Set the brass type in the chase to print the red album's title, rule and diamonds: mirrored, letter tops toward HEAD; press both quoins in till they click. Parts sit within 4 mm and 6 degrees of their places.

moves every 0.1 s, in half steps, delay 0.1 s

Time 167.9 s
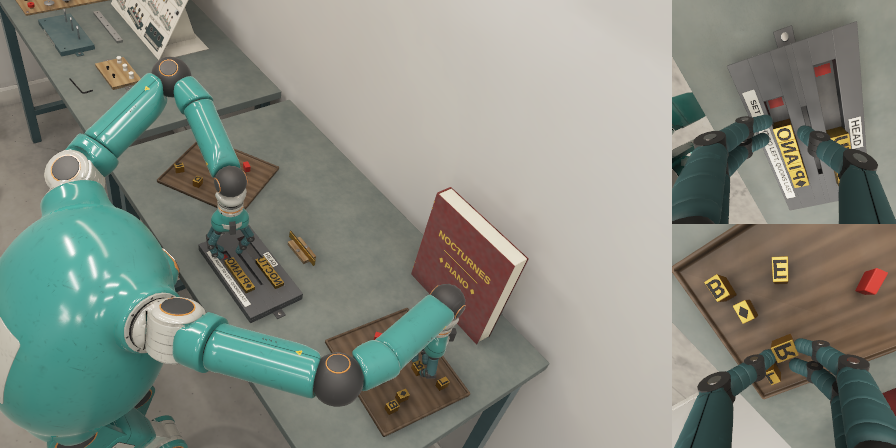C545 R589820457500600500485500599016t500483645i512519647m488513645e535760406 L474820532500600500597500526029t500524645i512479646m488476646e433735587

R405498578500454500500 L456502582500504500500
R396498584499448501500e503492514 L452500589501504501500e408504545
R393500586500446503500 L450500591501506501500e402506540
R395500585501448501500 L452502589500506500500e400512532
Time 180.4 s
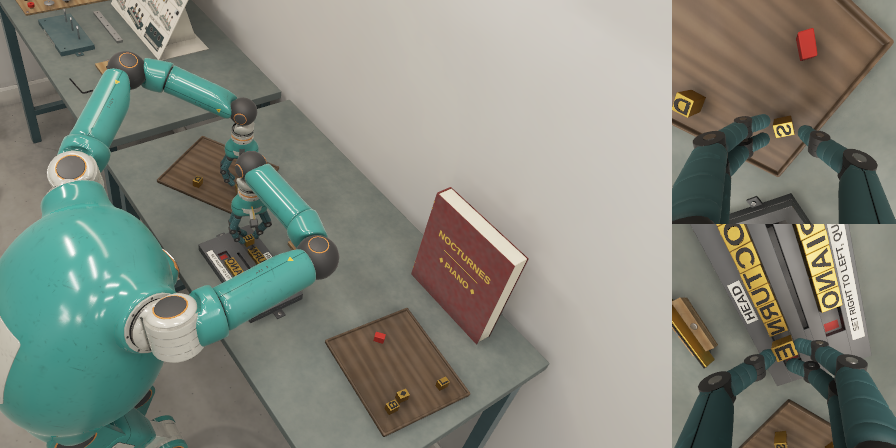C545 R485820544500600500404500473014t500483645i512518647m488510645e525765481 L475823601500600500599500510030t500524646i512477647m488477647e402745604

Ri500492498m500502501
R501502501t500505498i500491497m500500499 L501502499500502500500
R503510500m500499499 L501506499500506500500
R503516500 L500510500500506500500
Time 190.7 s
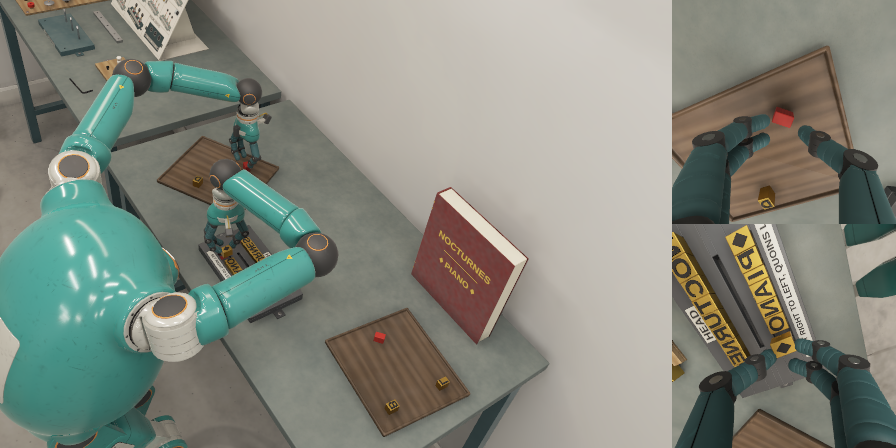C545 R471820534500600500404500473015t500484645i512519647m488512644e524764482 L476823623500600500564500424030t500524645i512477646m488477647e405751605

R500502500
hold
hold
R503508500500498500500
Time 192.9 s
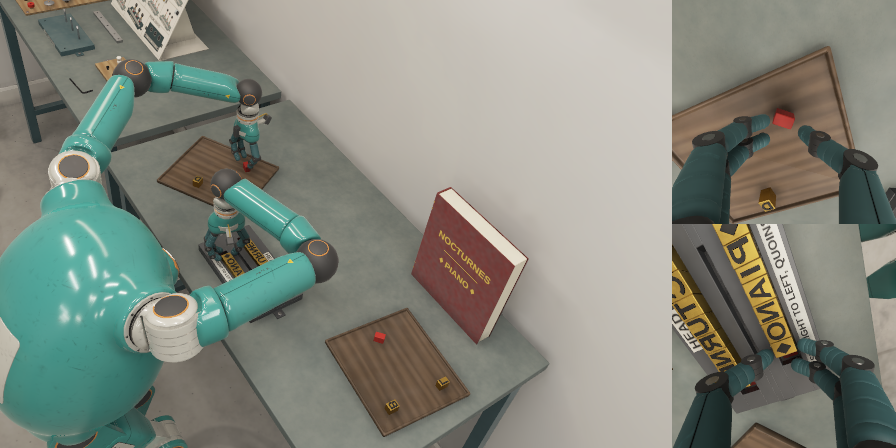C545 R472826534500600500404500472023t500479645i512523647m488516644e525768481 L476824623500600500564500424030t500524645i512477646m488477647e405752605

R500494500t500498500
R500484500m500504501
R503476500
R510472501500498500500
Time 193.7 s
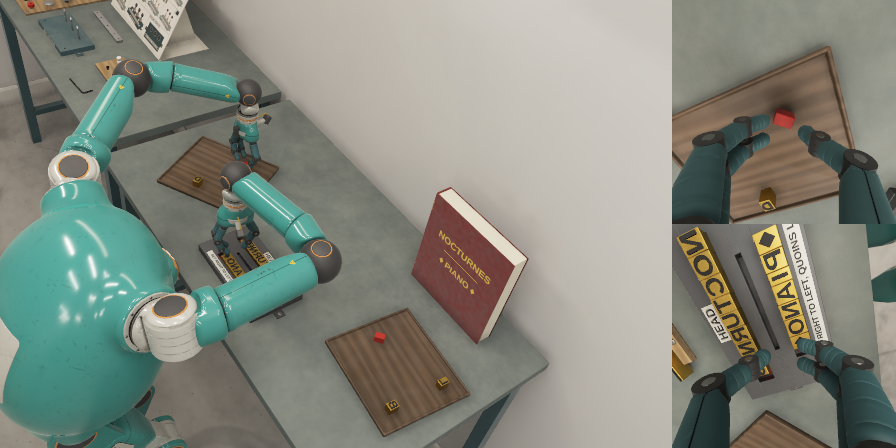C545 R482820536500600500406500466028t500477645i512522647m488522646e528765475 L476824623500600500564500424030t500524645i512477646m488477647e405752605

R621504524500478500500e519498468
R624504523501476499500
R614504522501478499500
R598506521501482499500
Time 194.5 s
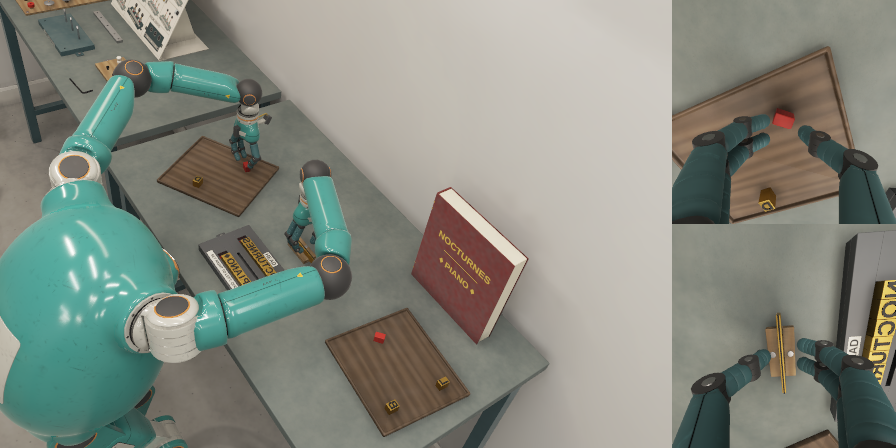C545 R522822544499600499418499443028t500477645i512522647m488522646e531767470 L477824623500600500564500424030t500524645i512477646m488477647e405752605

R501502501501500499500
R500502500
hold
R500500500
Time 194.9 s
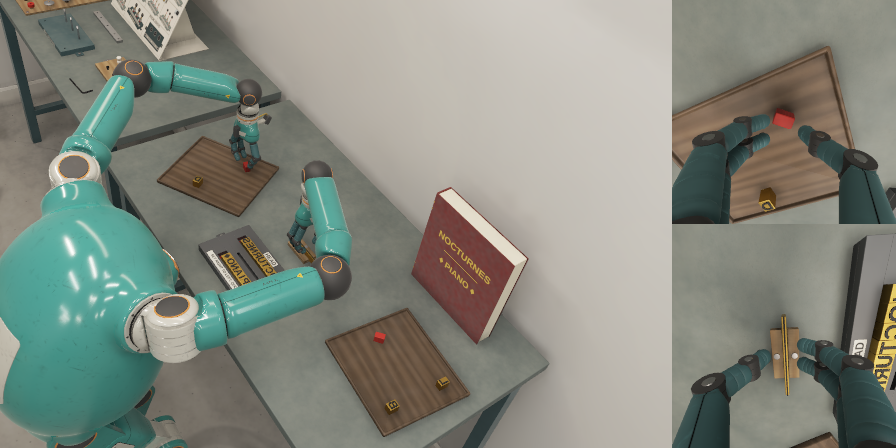C545 R523823544500600500418500442028t500477645i512522647m488522646e532767470 L476824623500600500564500424030t500524645i512477646m488477647e405752605

hold
R500502500t500501500i500499500
R500504497t500504499i500496499m500498500
R500506494t500503500i500496500
R498510496i500498500m500499500
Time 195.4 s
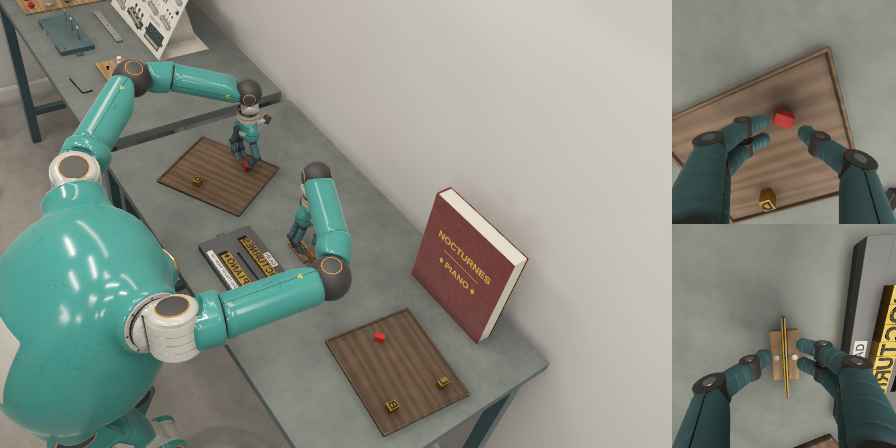C545 R523823544500600500418500442025t500479645i512521646m488521646e532767470 L476824623500600500564500424030t500524645i512477646m488477647e405752605

R499516499t500504499i500496499m500497499
R500520500t500501500i500499500m500500501
R500520500t500503499i500497499m500498500
R500516500t500499501i500500501m500499501
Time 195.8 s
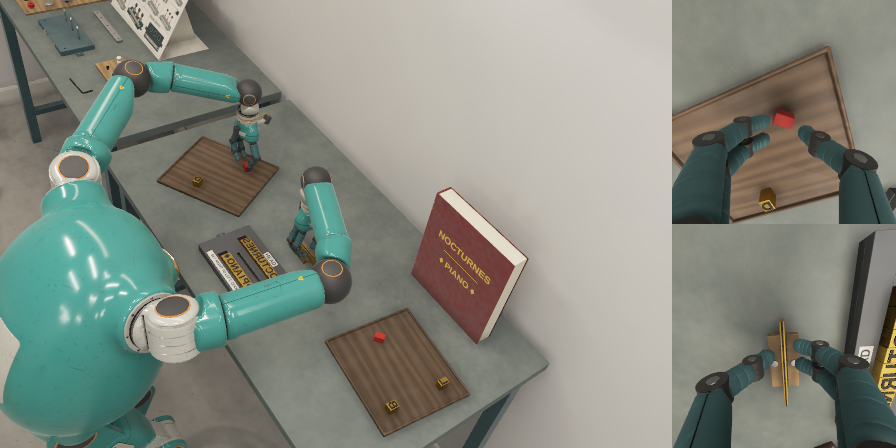C545 R523827544500600500418500442020t500481645i512518646m488520646e532769469 L476824623500600500564500424030t500524645i512477646m488477647e405752605

R500510500t500502500i500499500m500499500
Rt500499500i500501500
Rt500499500i500501500m500499500
hold
hold
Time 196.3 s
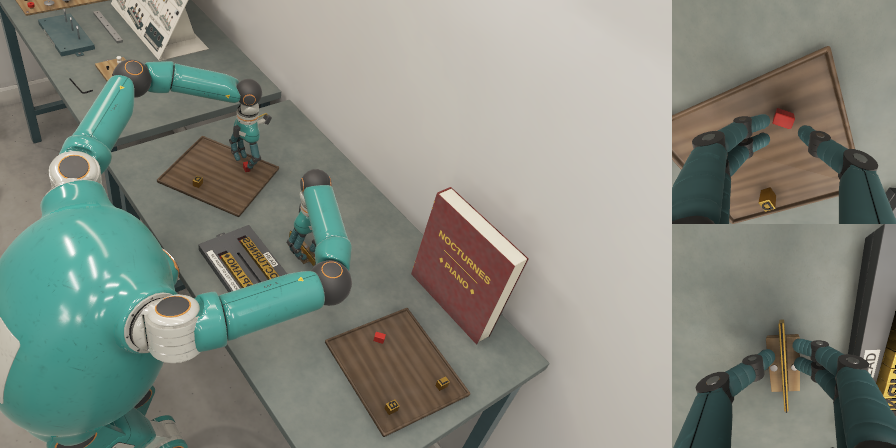C545 R523829544500600500418500442020t500481645i512518646m488518647e532770469 L476824623500600500564500424030t500524645i512477646m488477647e405752605

Rt500504500i500496500m500495500
hold
Ri500495500m500495500
Rt500504500i500495500m500495500
Rt500504500i500496500m500495500
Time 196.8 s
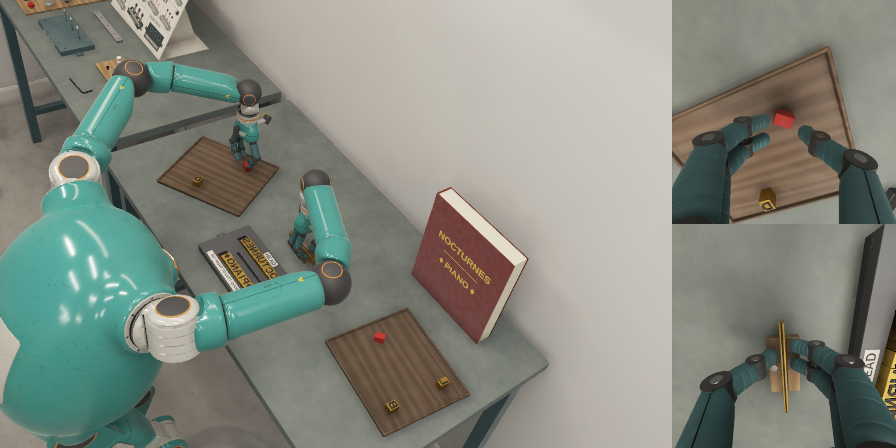C545 R523829544500600500418500442012t500485645i512514646m488513647e532770469 L476824623500600500564500424030t500524645i512477646m488477647e405752605

Ri500495500m500495500
Rt500504500i500495500m500495500
Rt500504500i500495500m500495500
Rt500499500i500495500m500499500
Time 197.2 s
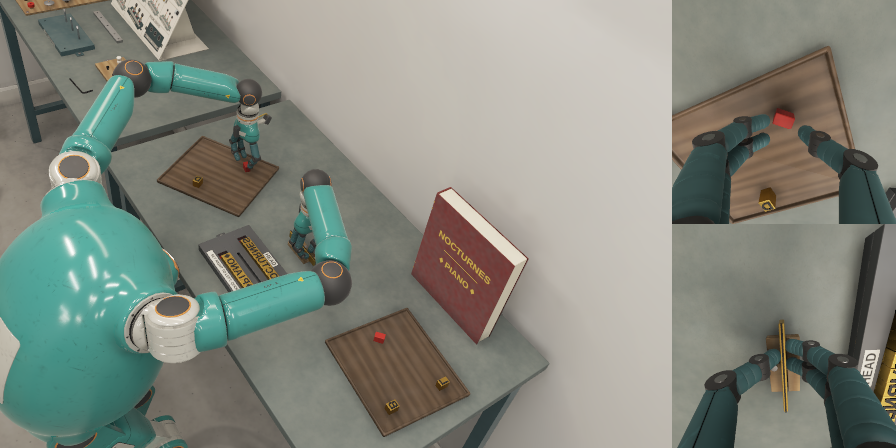C545 R523829544500600500418500442004t500488645i512509647m488509647e532770469 L476824623500600500564500424030t500524645i512477646m488477647e405752605

Rt500505498i500496498m500495498
Rt500512494i500492496m500491495
Rt500518491i500489493m500487493
R500490500t500516492i500489494
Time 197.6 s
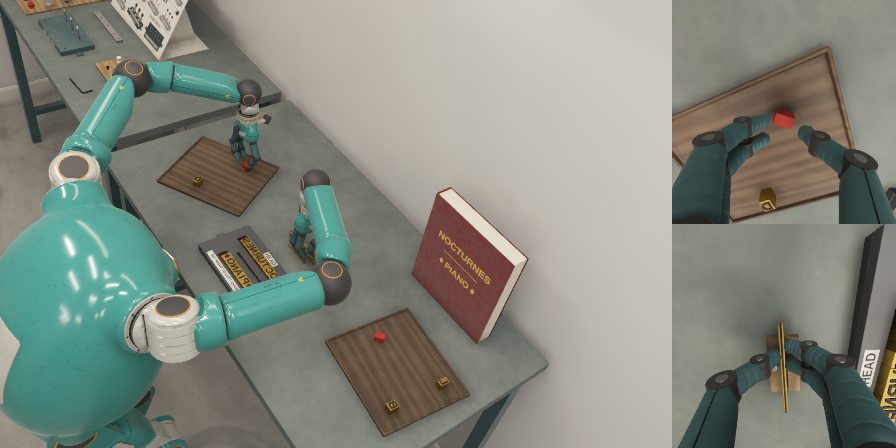C545 R523829543500600500418500442001t500489645i512507646m488507646e532770469 L476824623500600500564500424030t500524645i512477646m488477647e405752605

R500472500t500516492i500488494m500487494
R497460497i500488495e500472497
R490458493
R471468481 L500500500
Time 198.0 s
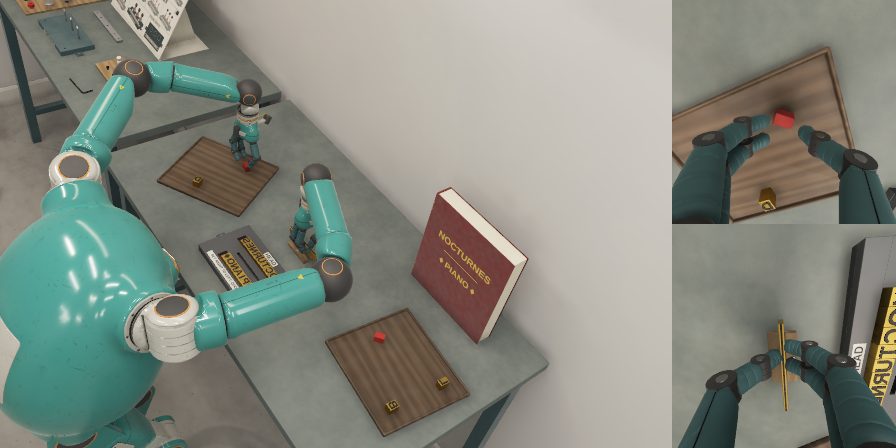C545 R523823543500600500418500442001t500490645i512507646m488507646e532767469 L477824623500600500564500424030t500524645i512477646m488477647e405752605

R442484459
R418494441
R403500431e513496469
R405500432e509494476
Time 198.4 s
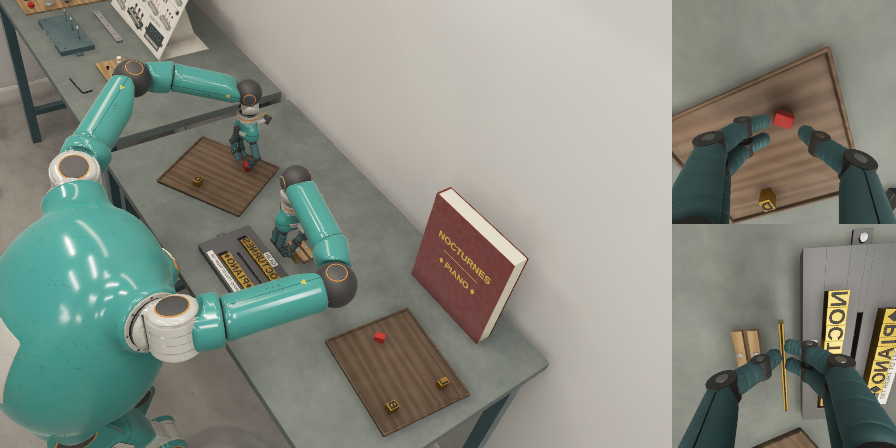C545 R508820533500600500418501442001t500490645i512507646m488507646e534765464 L477824623500600500564500424030t500524645i512477646m488477647e405752605

R415500439e505496486
R435500455e501496496
R461502474499498501500
R483500489
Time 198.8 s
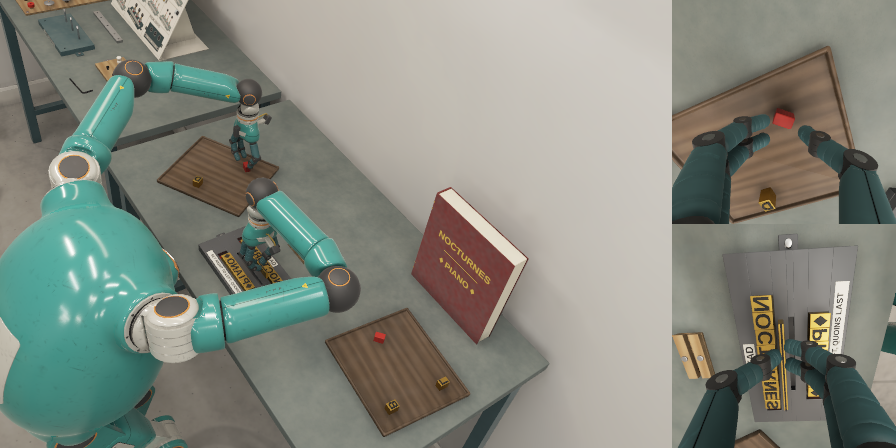C545 R492820521501600500418500442001t500490645i512507646m488507646e535764461 L476824623500600500564500424030t500524645i512477646m488477647e405752605

R494502497
hold
hold
R500500500
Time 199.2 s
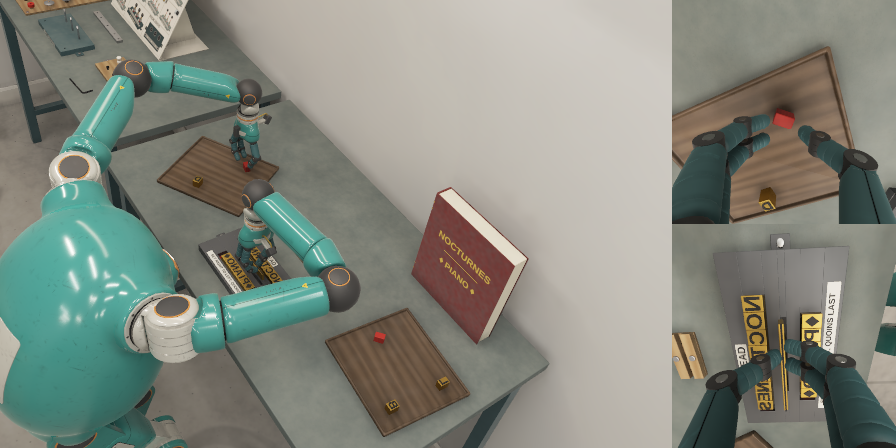C545 R491820520500600500419500442001t500490645i512507646m488507646e535764461 L477824623500600500564500424030t500524645i512477646m488477647e405752605

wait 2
R497504500507502507500 L500504500
R496508502512502514500 L497510500
R499512499510502512500 L499514499
R501512499507500507500 L500516500
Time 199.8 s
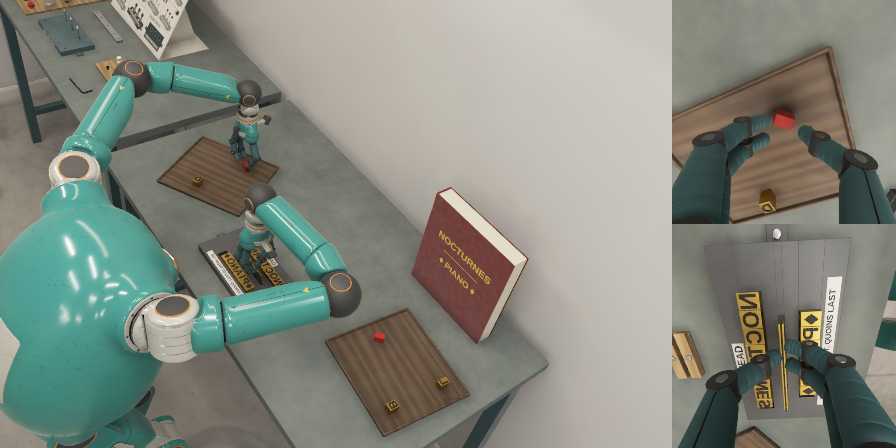C545 R490821521495600504418498442001t500490645i512507646m488507646e537766458 L476825623500600500564500424030t500524645i512477646m488477647e405752605

R500514500504500504500 L500516500
R500512500 L500512500
R503510497 L500508500
R505506494 L500506500
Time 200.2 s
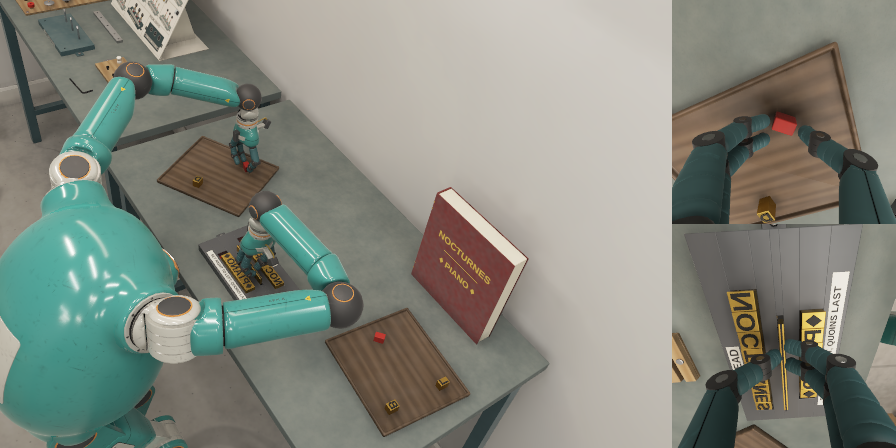C545 R490824521491599508418497443001t500490645i512507646m488507646e538769455 L476828623500600500564500424030t500524645i512477646m488477647e405754606

R501504496496500496500
R497504500493500493500
R497504503493500493500
R499504504491500495500
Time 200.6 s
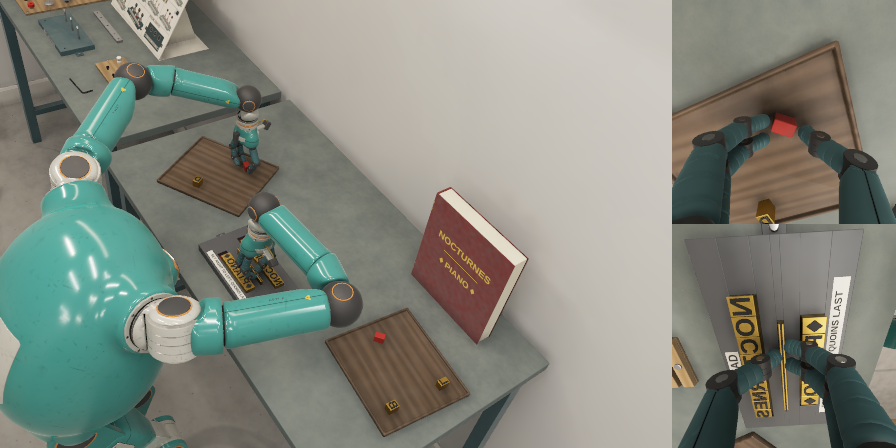C545 R490826520494600505418498443001t500490645i512507646m488507646e537769456 L476829623500600500564500424030t500524645i512477646m488477647e405754606

hold
hold
hold
Rt500508497i500494498m500493498 Lt500495500i500505500m500505500
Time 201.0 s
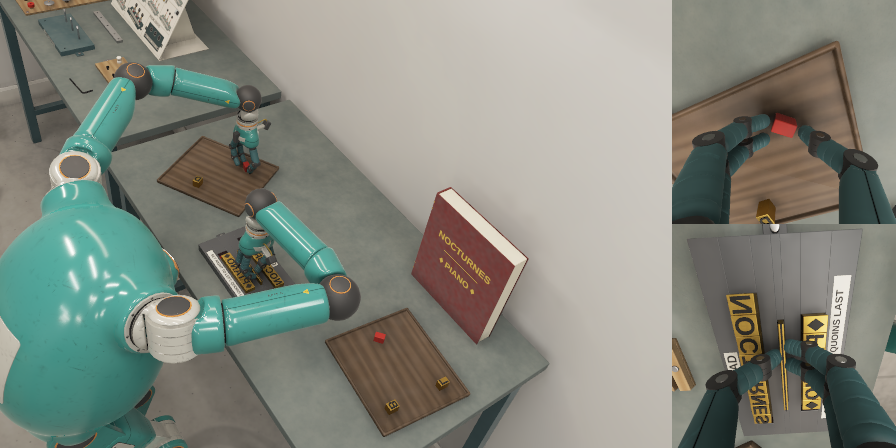C545 R490826520496600501418498443001t500490645i512507646m488507646e536769459 L476829623500600500564500424030t500524645i512477646m488477647e405754606

Rt500499500i500499500m500499500
Rt500498500i500501500m500501500 Lm500505500
Rt500497500i500503500m500503500 Lt500496500i500505500m500505500
Rt500498499i500504499m500503499 Lt500497499i500502499m500502499
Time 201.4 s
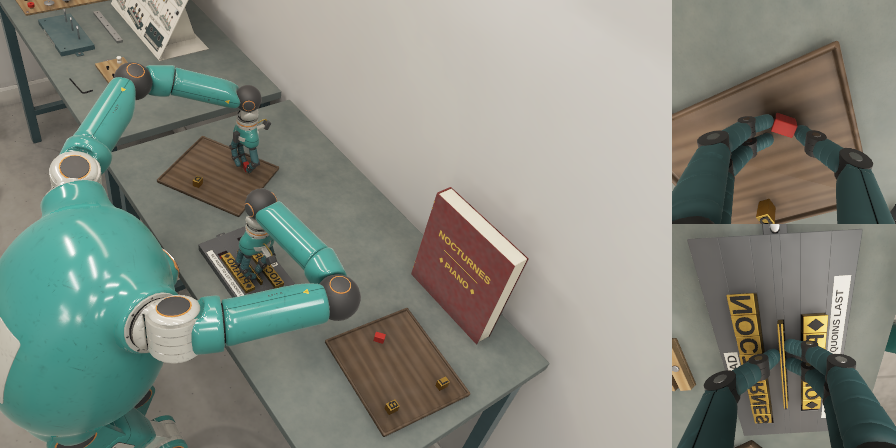C545 R490826520496600501418498443005t500487645i512509646m488509647e536769459 L476829623500600500564500424021t500520645i512481647m488482647e405754606

Ri500503500 Lt500494498i500504499m500504499
Rt500500499 Lt500492497i500506498m500505498
Rt500501500
R500494500500500497500i500502500 L500490500t500493498i500509498m500504499
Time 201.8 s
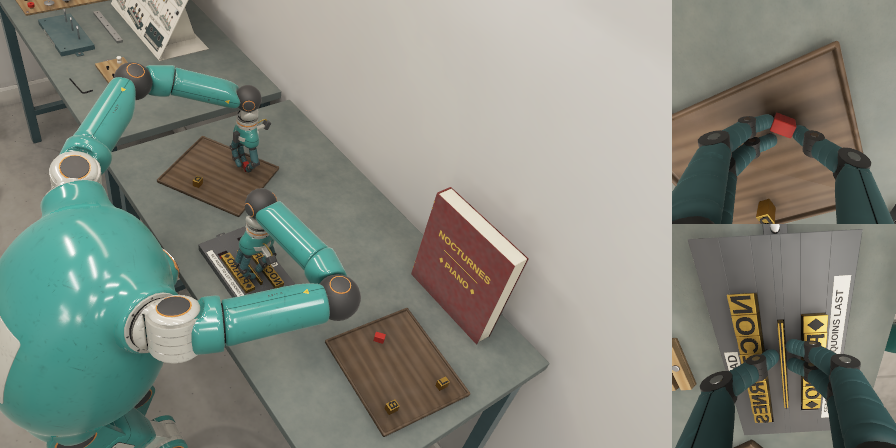C545 R490826520496600501418498443007t500486644i512510646m488510646e536769459 L476829623500600500564500424017t500517645i512481647m488486645e405754606

R499484499498500493500 L500474500i500509497
R503474497i500503500m500503500 L500462497500502500500i500510497
R510472495499504499500t500499501 L501462490500504500500m500501500e496478496
R534480485499514499500i500502501 L502470469500516500500e496476496
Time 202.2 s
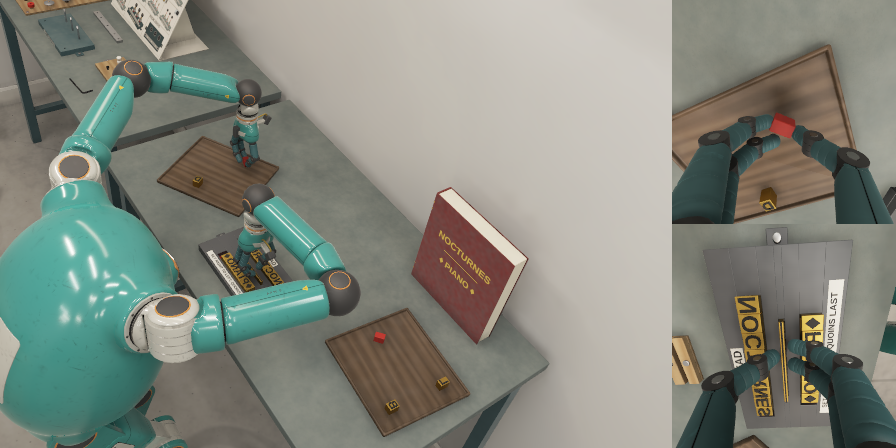C545 R491822520499600500418500443009t500487644i512513646m488512646e536766460 L476823622500600500564500423015t500516645i512481647m488489645e404752605

R568492468500528500500t500498501 L503486439500532500500
R598500452500540500500 L505496414500546500500
R616502444500548500500 L507498397500556500500
R624502441500552500500e508490398 L507498388500560500500
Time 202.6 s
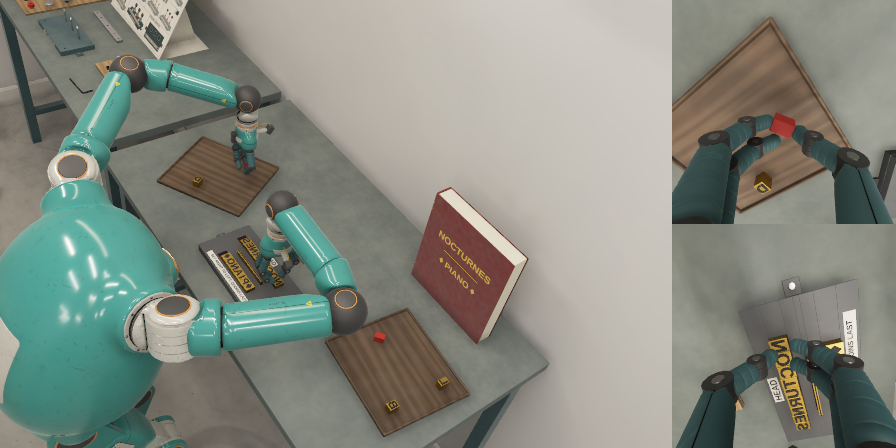C545 R507820512500600500407500464012t500485645i512514647m488514646e539764447 L477820607500600500541500409014t500517645i512481647m488489645e403748605

R626504440500554500500e502488405 L507500388499560501500
R624504441500552500500e496492417 L505500389499558501500
R623506443500552500500e492492429 L507500388499558501500
R623506443500552497500 L508498389499558499500
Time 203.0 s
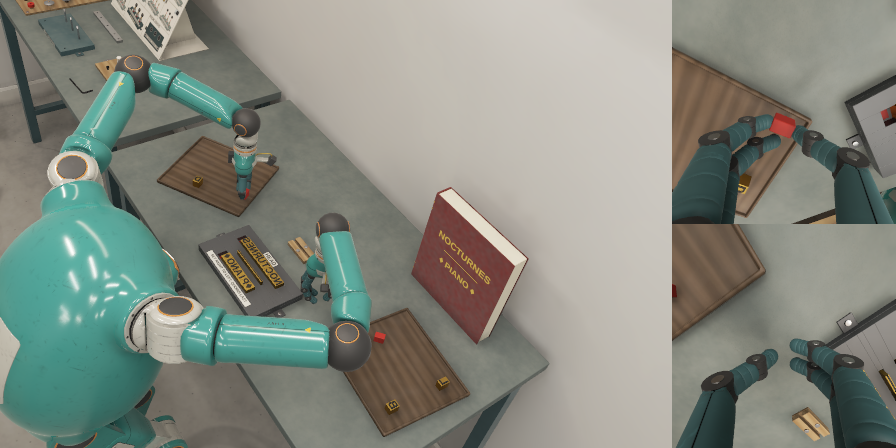C545 R535821499499600500400499504012t500485645i512514647m488514646e540763426 L478820582500600501496501400014t500517645i512481647m488489645e407747604

R626508440499552499500 L507500388497560500500
R616508444500548500500 L504502397499556501500e552492480
R599508453500540497500 L505500411500548500500
R573508464500530497500 L504500435499534499500
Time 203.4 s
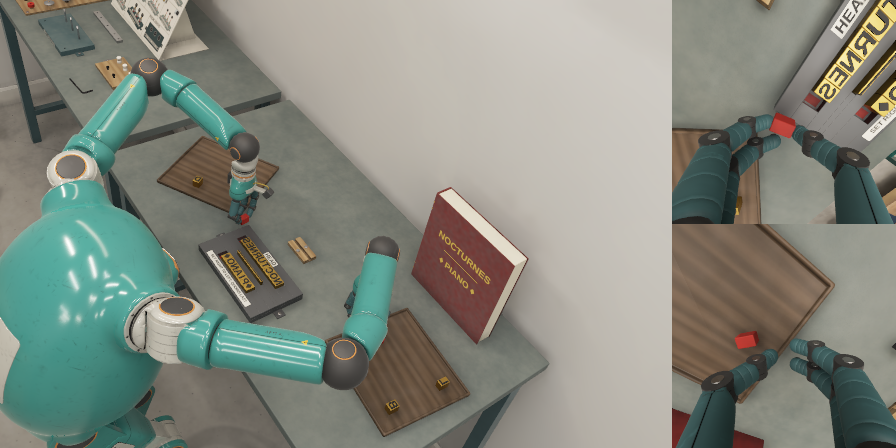C545 R562823487499600500409499541012t500485645i512514647m488514646e538762416 L479820559500600501454501411014t500517645i512481647m488489645e417746600

R542504479499518499500 L502500463497520500500
R518502492499508499500 L501502484499510501500
R506502500 L500504494
R501504501
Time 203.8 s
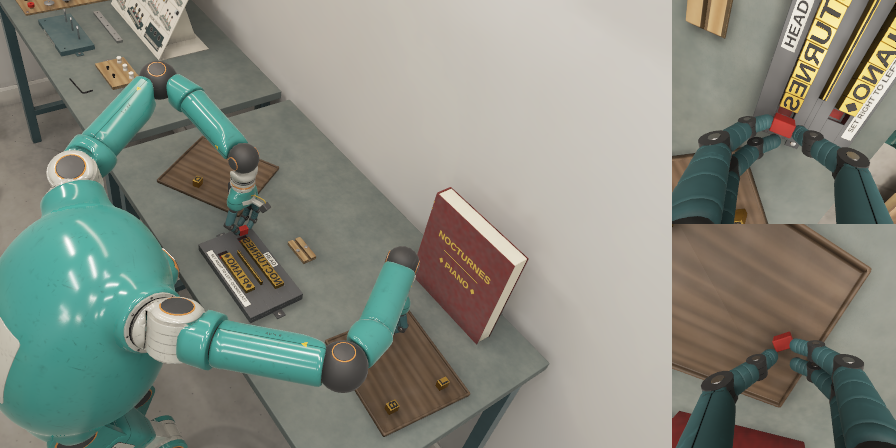C545 R570824483500600500415500552012t500485645i512514647m488514646e538763415 L480820551500600500441500419014t500517645i512481647m488489645e423745597

Li500511496
hold
hold
Rt500491500i500508500m500509501 L500508500500498500500
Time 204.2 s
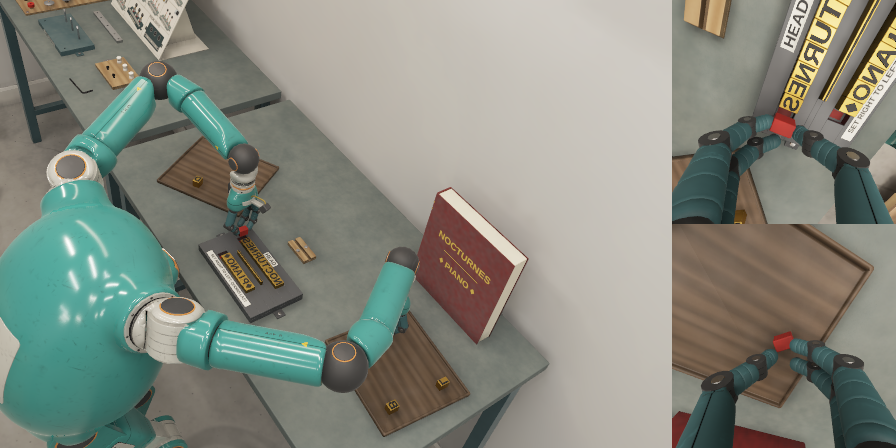C545 R570824483500600500414500552012t500485645i512514647m488514646e538763415 L480820551500600500441500419014t500517645i512481647m488489645e423746597

Ri500509500m500510501 L500516497
R500502500t500492500 L500514494500498500500
R500504500m500504500 L503508494
R499506499 L503508497
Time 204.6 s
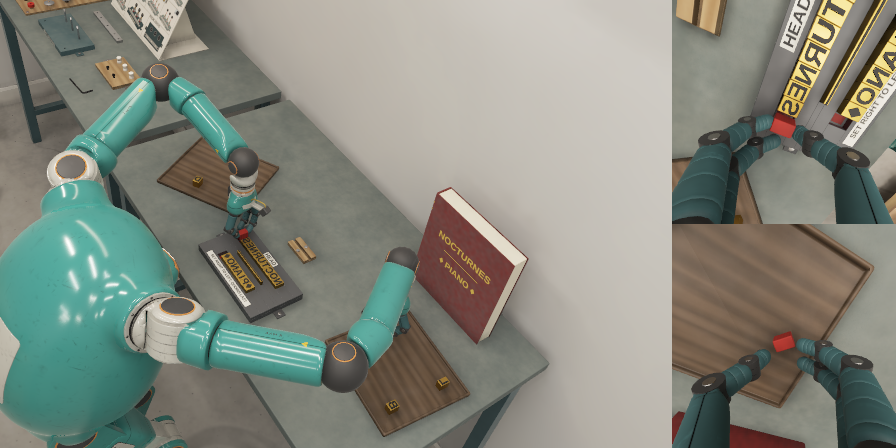C545 R570825483500600500414500552029t500476646i512522647m488523647e538763415 L480823550500600500443500418014t500517645i512481647m488489645e424747597

R497506500 L501510499
R500510500 L500512500
R500516500 L500512500
R500516500 L500508500
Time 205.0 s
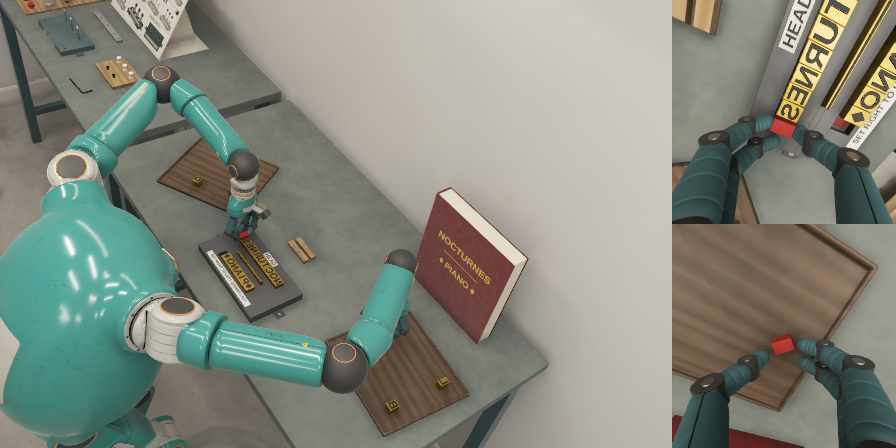C545 R570827483500600500414500552031t500475646i512523647m488523647e538764415 L480825550500600500443500418014t500517645i512481647m488489645e425748597

R500514500
R500510500
hold
hold
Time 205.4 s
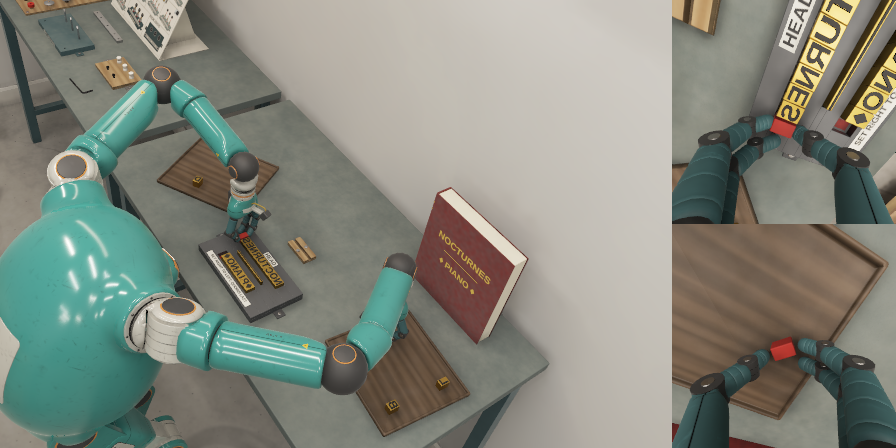C545 R570829483500600500414500552031t500475646i512523647m488523647e538765415 L480826550500600500443500418014t500517645i512481646m488489645e425749597

hold
R500500500t500505500i500495500m500494500 Lt500497499i500505499
Lt500501500i500501500
Rt500505500i500495500 Lt500502500i500499500m500498500
Rt500501500i500499500m500499500 Lt500502500i500497500m500497500
Rt500504499i500496499m500497499 Lt500503500i500495500m500495500
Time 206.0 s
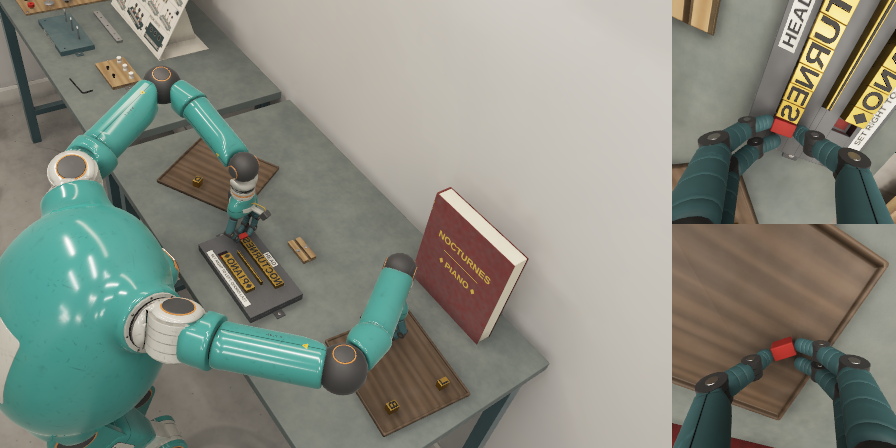C545 R570829483500600500414500552022t500480646i512519647m488518647e538765415 L480826550500600500443500418017t500519645i512481646m488489645e425748597

Rt500507497i500494498m500494498 Lt500505500i500494500m500491501
Rt500509497i500493498m500493498 Lt500506500i500494500m500491501
Lt500506500i500494500m500493501
Ri500492497 Lm500495501
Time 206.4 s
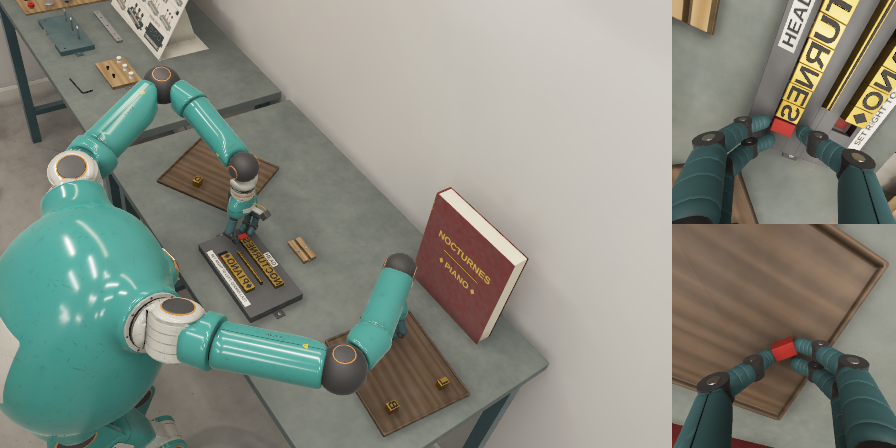C545 R570829483500600500414500552017t500482645i512519647m488514645e538765415 L480826550500600500443500418027t500523645i512476646m488482645e425749597

Ri500491497m500498499 Li500496501
R500498500i500490497 L500496500i500499500m500499500
R500492500 L501486501t500496499i500503500m500502500
R500484500 L506480505t500492498i500506499m500505499
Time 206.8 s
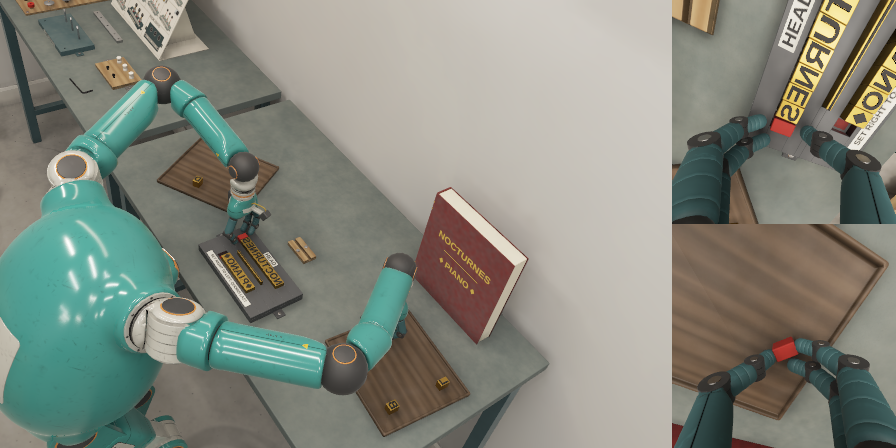C545 R570829483500600500414500552014t500483645i512519647m488511644e538765415 L480826550500600500443500418035t500527645i512473646m488477646e425748597

R500476500 L513484512t500491498i500507499m500506499
R500474500 L519492518t500502501i500499501m500498501
R500476500 L520500519t500504502i500499501
R500484500 L516506515t500505502m500495501
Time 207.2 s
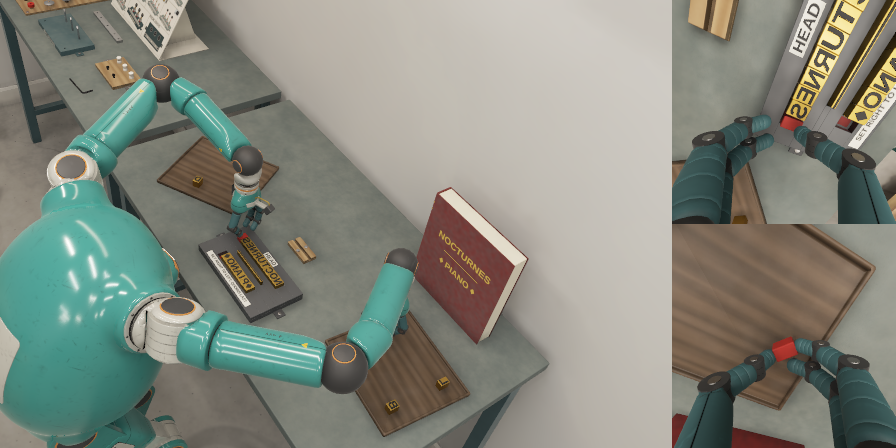C545 R570825483500600500414500552014t500483645i512519647m488510644e538764415 L483822553500600500443500418023t500520644i512478646m488481646e425748597

R500490500 L507510507
L501514501e500498500
L501518501
L501522501
